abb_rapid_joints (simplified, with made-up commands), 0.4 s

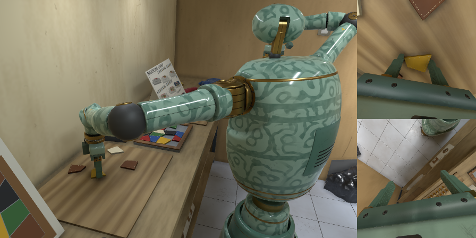R joints 29 134 -3 129 164 -96 55, 307 -362 311, 0 0 -100, 0 100 0, 110. L joints 90 87 -99 98 112 -85 108, 398 531 26, 0 0 -100, -95 30 0, 59. Torso joints 278. Base. Camera -384 827 585, 69 -60 -40, -64 -77 4
T_ROB_R: MoveAbsJ [29.1,133.7,-2.6,128.6,163.8,-95.7,54.6], v10, fine, tool0;
T_ROB_R: g_MoveTo 110.0;
T_ROB_L: MoveAbsJ [90.5,87.4,-99.0,97.6,111.6,-85.2,108.0], v10, fine, tool0;
T_ROB_L: g_MoveTo 58.8;
Set_torso [278.3];
Set_base [0.0,0.0,0.0];

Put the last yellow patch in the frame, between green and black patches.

T_ROB_L: MoveAbsJ [91.4,87.8,-97.9,98.7,112.6,-87.7,108.9], v30, fine, tool0;
T_ROB_L: g_MoveTo 53.5;
